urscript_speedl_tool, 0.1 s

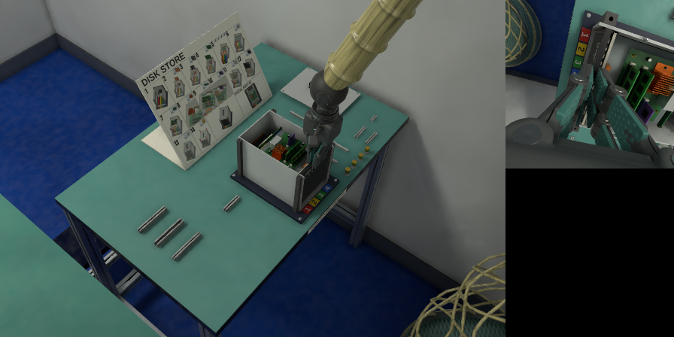R 168 1010 880, -2 100 0, -77 -1 64, 5. Base. Camera 1187, 0 77 64, 100 0 0

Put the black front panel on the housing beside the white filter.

speedl(in_tool([0.000, 0.000, 0.000, 0.00, 0.00, 0.00]), a=5)
rq_move(213)
set_base([0.000, 0.000, 0.00])
